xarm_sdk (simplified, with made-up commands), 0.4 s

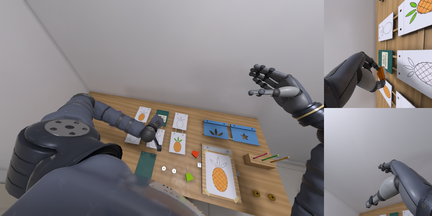R 512 -70 505, -4 100 -4, 99 5 15, 96, tips 15 -12 123, 21 106 124, 4 106 125, -13 107 122, -28 104 102. L 404 271 89, 23 58 -78, -93 36 0, 19, tips 15 -22 124, 15 -66 125, 7 -45 63, -10 -42 56, -22 -41 51. Base. Camera 115 39 720, 53 32 -79, 51 -86 0
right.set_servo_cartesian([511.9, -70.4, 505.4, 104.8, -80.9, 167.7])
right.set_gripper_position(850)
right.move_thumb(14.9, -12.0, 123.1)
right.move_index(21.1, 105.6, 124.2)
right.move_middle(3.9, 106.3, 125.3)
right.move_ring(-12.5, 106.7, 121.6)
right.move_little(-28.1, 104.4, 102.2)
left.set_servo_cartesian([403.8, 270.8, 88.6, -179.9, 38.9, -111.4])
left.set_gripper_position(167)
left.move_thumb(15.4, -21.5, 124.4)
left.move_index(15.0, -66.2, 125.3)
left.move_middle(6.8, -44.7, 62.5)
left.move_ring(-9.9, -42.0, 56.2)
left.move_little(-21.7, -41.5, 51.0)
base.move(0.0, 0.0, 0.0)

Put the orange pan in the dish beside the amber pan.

right.set_servo_cartesian([511.7, -70.4, 505.1, 104.9, -80.9, 167.7])
left.set_servo_cartesian([321.8, 360.9, 87.4, -180.0, 39.0, -117.1])
left.set_gripper_position(31)
left.move_thumb(16.3, -36.7, 121.4)
left.move_index(17.1, -52.3, 121.3)
left.move_middle(6.8, -44.2, 63.2)
left.move_ring(-10.0, -41.8, 56.3)
left.move_little(-21.4, -41.5, 51.0)
